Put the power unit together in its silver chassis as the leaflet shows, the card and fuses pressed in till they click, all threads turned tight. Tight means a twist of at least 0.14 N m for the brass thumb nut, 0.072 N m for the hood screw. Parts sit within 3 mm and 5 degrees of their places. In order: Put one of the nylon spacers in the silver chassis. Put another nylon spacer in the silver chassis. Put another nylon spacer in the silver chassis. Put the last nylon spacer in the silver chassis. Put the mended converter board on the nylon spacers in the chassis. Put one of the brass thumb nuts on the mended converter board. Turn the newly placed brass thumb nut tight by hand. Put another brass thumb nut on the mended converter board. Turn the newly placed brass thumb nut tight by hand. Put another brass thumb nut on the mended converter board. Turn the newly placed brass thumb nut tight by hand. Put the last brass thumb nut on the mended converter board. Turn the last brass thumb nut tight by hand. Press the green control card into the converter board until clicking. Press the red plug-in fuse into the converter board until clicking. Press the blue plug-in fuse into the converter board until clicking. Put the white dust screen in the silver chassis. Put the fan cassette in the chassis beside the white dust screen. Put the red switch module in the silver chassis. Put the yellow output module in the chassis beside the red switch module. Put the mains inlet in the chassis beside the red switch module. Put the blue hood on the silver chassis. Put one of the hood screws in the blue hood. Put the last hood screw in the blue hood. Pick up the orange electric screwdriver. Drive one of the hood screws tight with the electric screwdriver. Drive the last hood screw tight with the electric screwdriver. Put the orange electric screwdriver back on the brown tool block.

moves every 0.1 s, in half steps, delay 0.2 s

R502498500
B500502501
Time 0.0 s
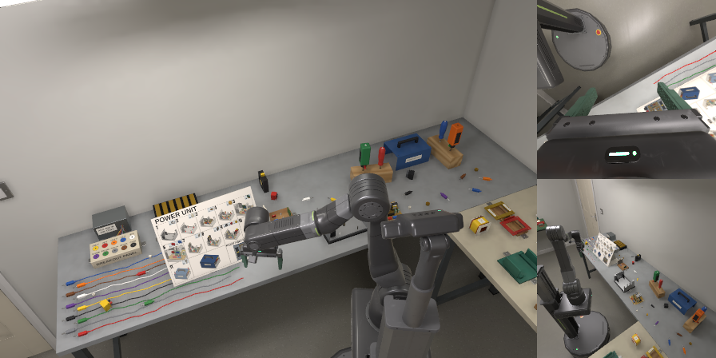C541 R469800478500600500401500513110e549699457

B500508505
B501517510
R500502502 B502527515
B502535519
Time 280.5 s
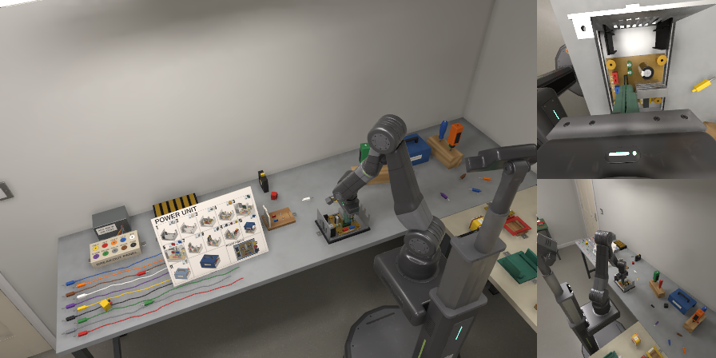C541 R556848569499600501466499594000e577706534

R502496500
hold
hold
R502496498500500500510
R502496498500500500509
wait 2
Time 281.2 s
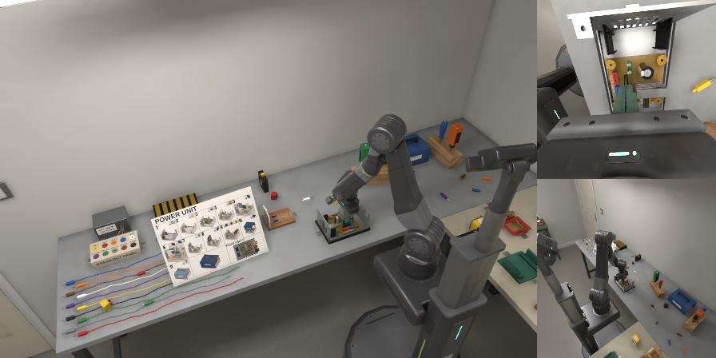C541 R556848569499600500466500594000e577706534

R502496500
R500492500
R500484500
R502474498
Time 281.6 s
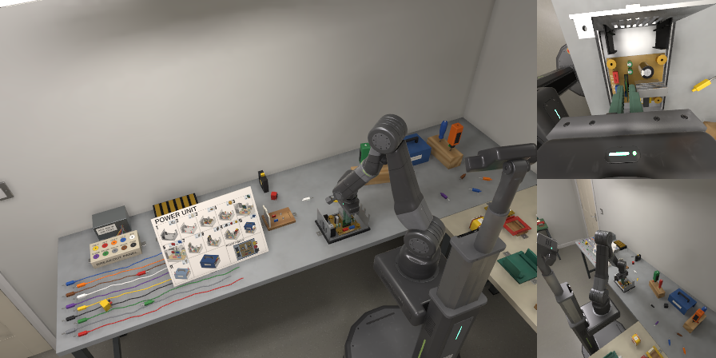C541 R556847569499600500466500594008e578705534

R502474498
R502482500
R500490500
hold
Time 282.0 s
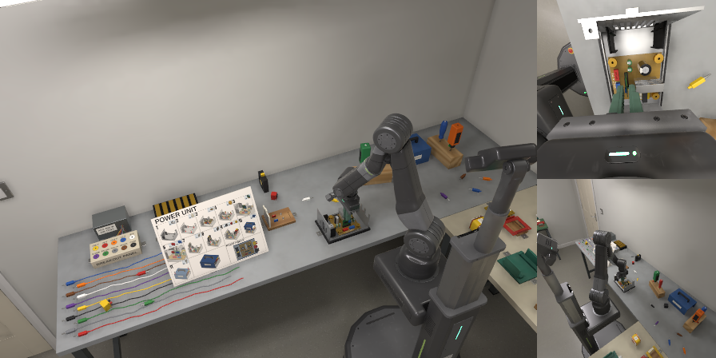C541 R556843569499600500466499594008e582703531

hold
R502500500
hold
hold
hold
R500500500
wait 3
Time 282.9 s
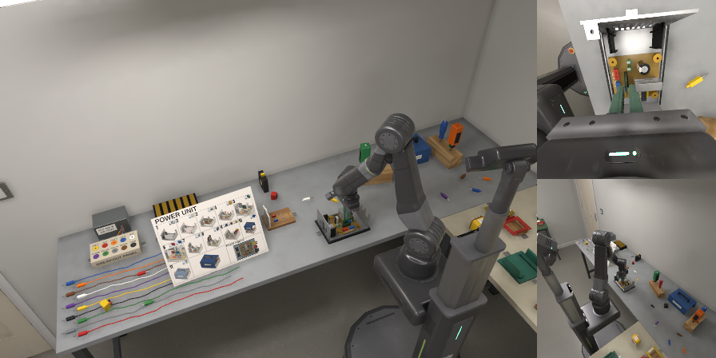C541 R556842569499600500466500594008e583703531

R502490500500500500517
R502476500
R502456500
R500442500500498500500
R490446501500486500500
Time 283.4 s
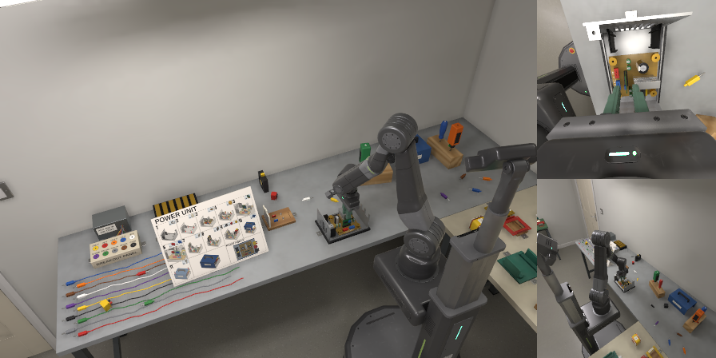C541 R556840569499600500466500594021e584702529

R473460506500470500500
R453482510500448500500
R437496515500428500500
R424504520500414500500
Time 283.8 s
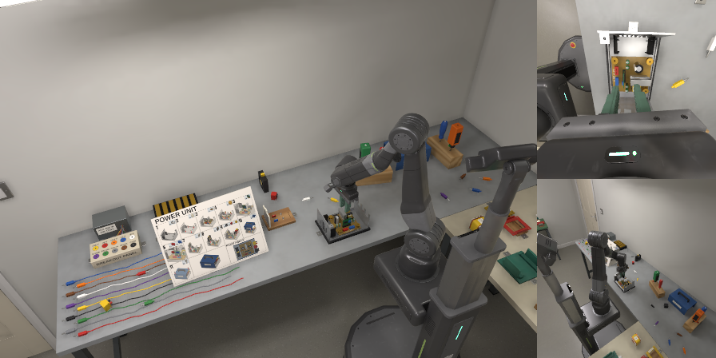C541 R552828570499600500452499587025e591699524

R416504521500404500500
R412504521500398500500
R412504523500398500500
R412506523500398500500
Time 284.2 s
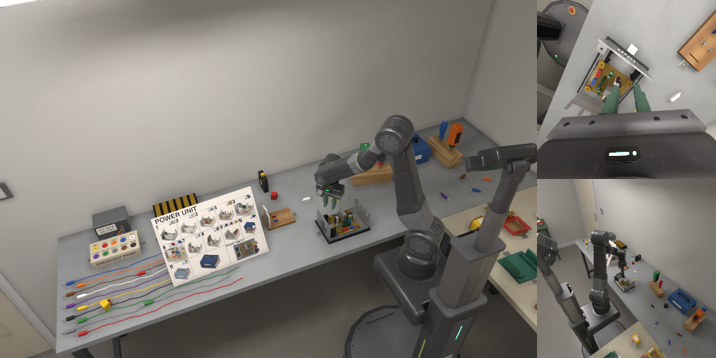C541 R535829574500600500408500540025e582703528

R414508521500398502500
R414512521500398502500
R414518521502398504500
R412526521502398504500
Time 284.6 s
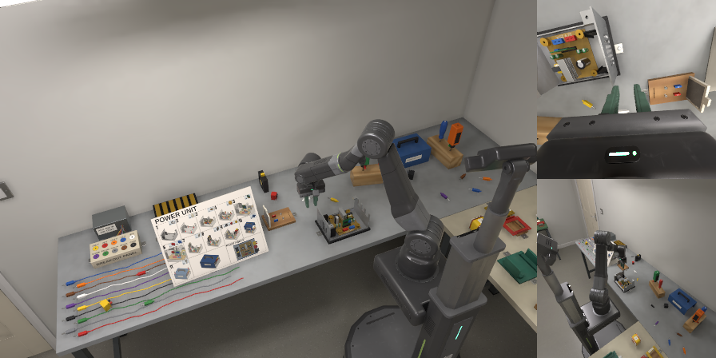C541 R516831579500600499406500466025e569709533

R412528521500398504500
R414528521500400504500
R420528521502404504500
R428526518502414504500
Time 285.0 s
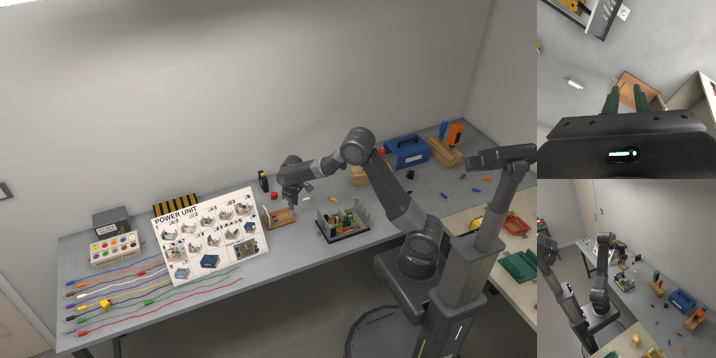C541 R496836583499600499454498411025e555719537

R437520515502426504500
R451516510502440504500
R463512507502454504500
R475508506502468502500
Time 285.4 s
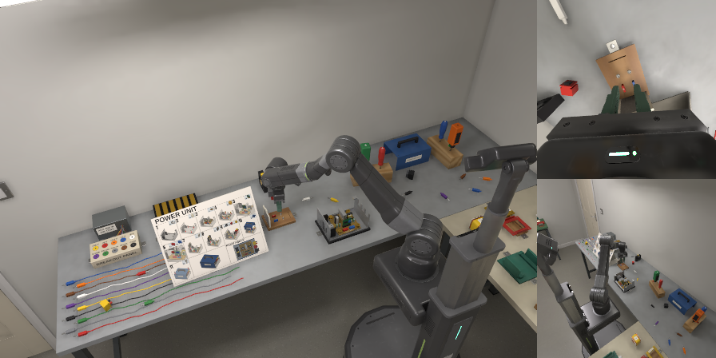C541 R481842587498600498513499401025e544730541

R486502503502480502500
R494500501
R500498500
hold
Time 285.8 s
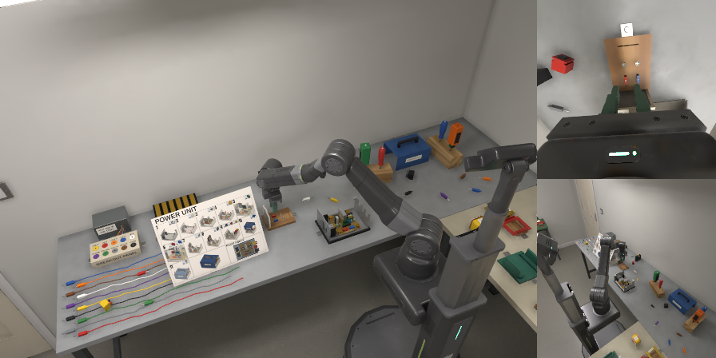C541 R476844588496600498534500406025e541734542

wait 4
R504496498
hold
hold
hold
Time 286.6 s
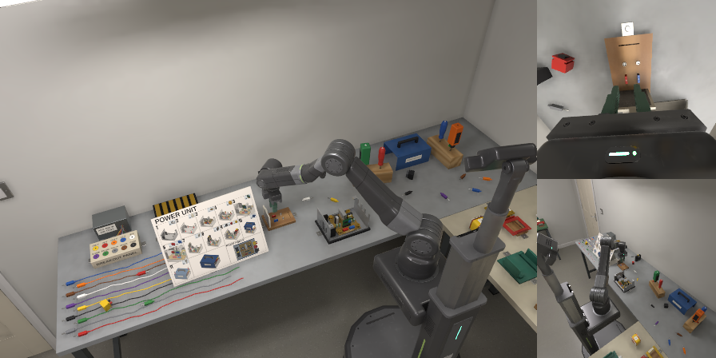C541 R476844588496600499533500406025e541734542

R502506498500500500490
R502516498
R500532498
R500540500
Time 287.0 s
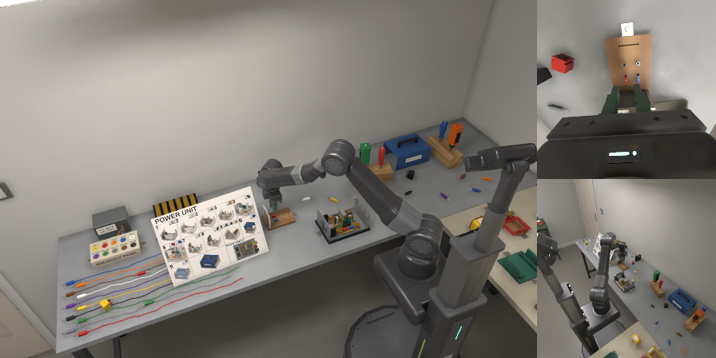C541 R476845588496600499533500406025e540735542

R502540500
R504532498
R502524498
R502516498
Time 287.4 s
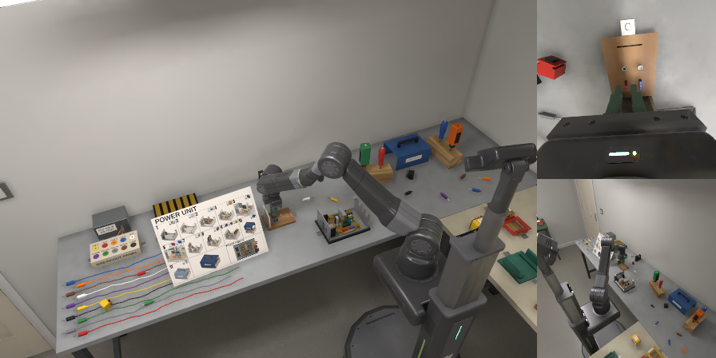C541 R476853588496600498533500406015e538738544

hold
R502500500
hold
hold
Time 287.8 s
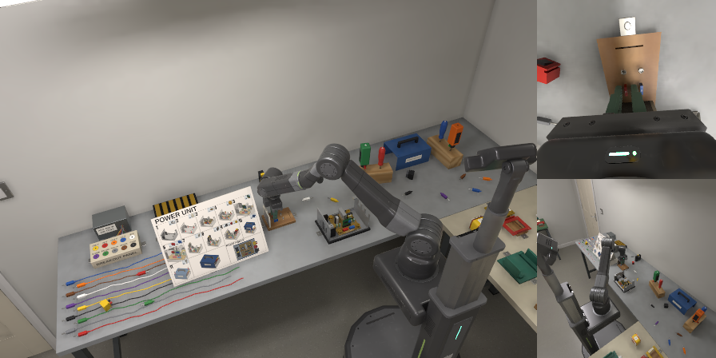C541 R476856588496600498533500406015e536740544

R502498498500500500484
hold
hold
hold
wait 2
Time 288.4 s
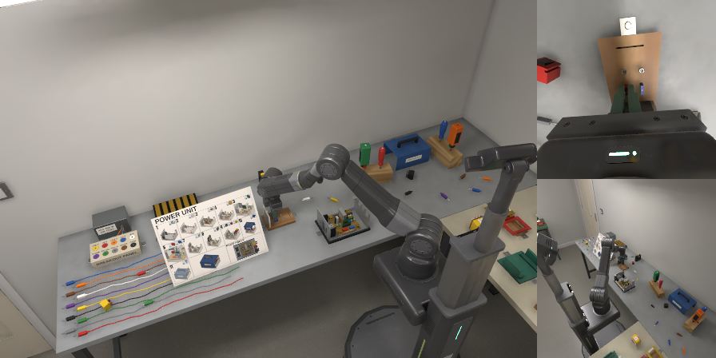C541 R476856588496600498533500406004e536741544

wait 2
R502488498
R502474498
R502454498
R506438499
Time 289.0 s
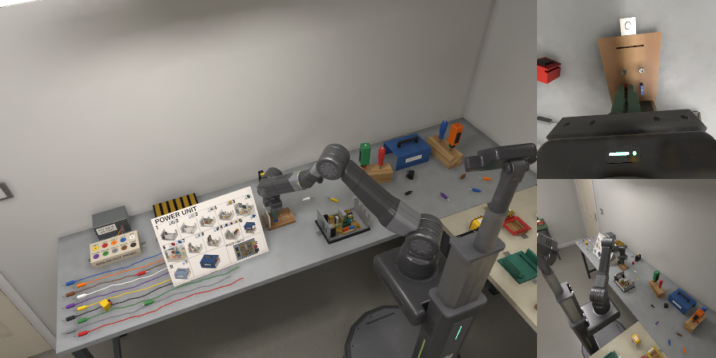C541 R476856588496600499533500406004e536740544

R519436494
R537442487
R564454479
R589460471
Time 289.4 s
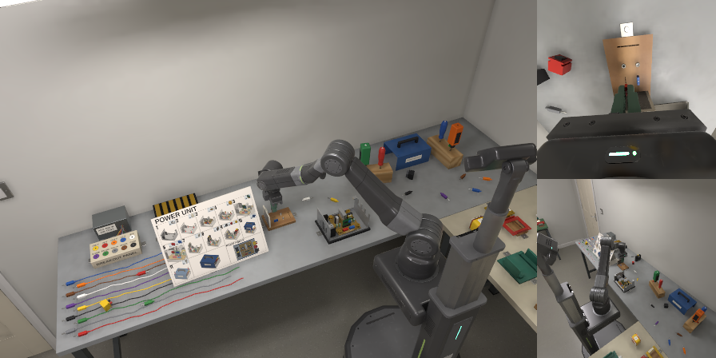C541 R477844588496600499533500406004e541734542

R607462465
R616460462
R618460460
R616462462
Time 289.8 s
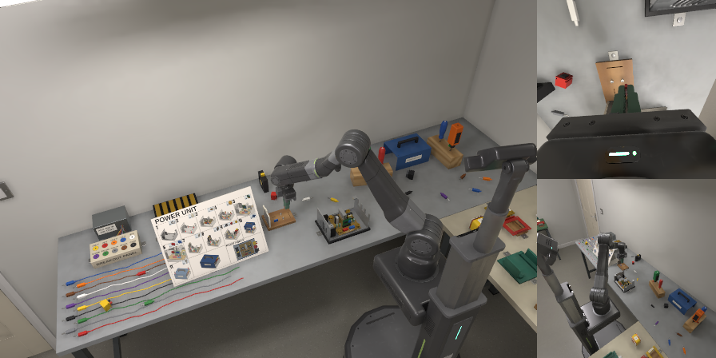C541 R494836582496600499533500406004e554720537

R609472463
R605480465
R609486463500498498500
R616490462
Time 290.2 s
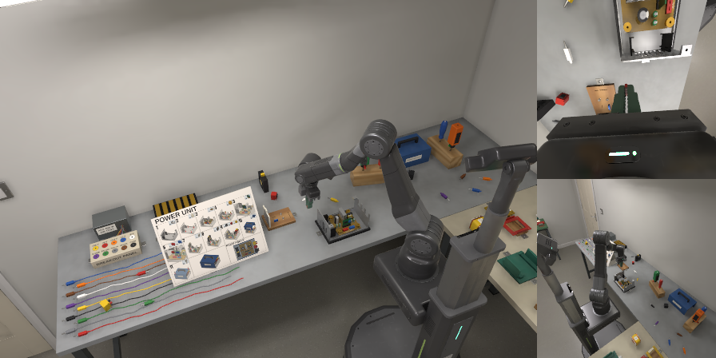C541 R518828574496600499533500406004e572707530

R609492465
R595496470
R574504476
R556514481
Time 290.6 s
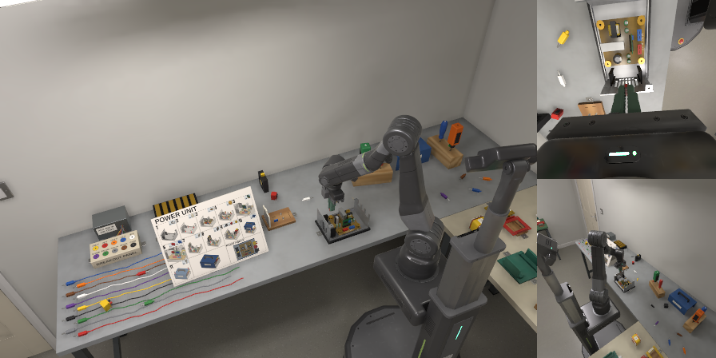C541 R539826567496600499534500406004e588700523

R533536489
R516556495
R506568499
R502568500
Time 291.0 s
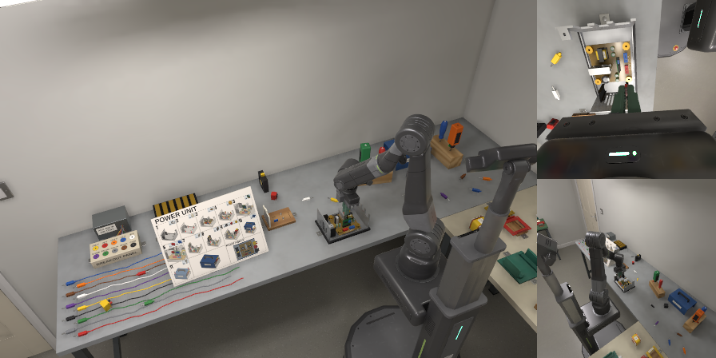C541 R554830562496600499534500406004e594698521

R502562500
R500552500
R500536500
R502522498
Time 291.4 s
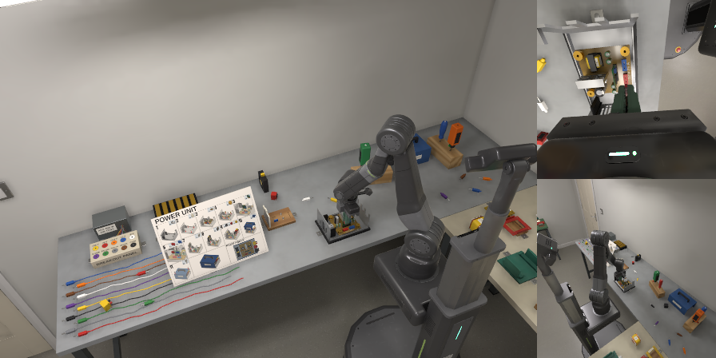C541 R554842562497600499534500406004e581703529

hold
hold
hold
R500500500
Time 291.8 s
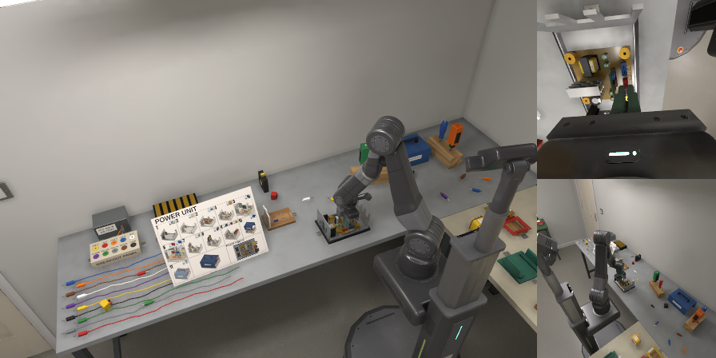C541 R554850562497600499534500406004e576706532

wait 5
R502500500
hold
hold
hold
hold
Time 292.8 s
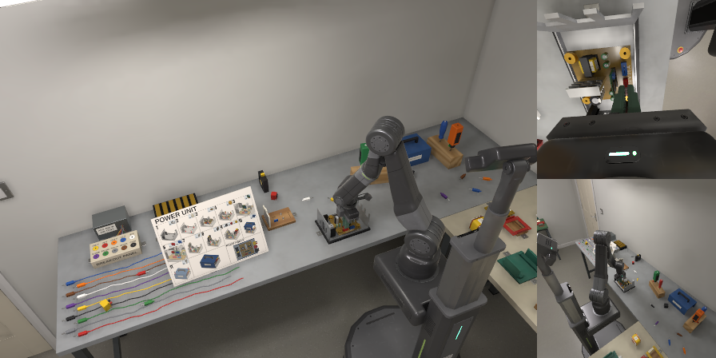C541 R554850562497600499534500406004e576706532

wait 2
R502502500
R502504502500500502500
R502506502
R502504500
R502504500
R502504500
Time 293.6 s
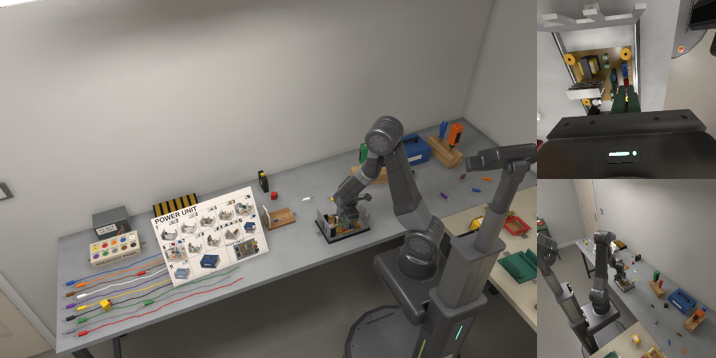C541 R554851563496600499534500406004e575706533

R502504500
hold
hold
R500508500
R502512498
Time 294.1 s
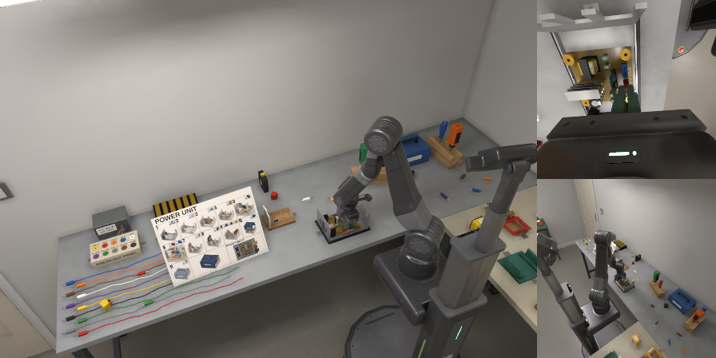C541 R554851563496600499534500406004e574707533

R502516500
R502520500
R502520500
R500520500
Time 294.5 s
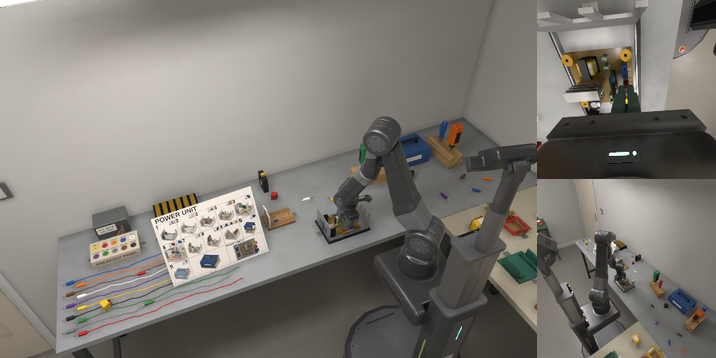C541 R554853563496600499534500406004e573707534

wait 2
R500516500
R502508500
R502504500
R502498498
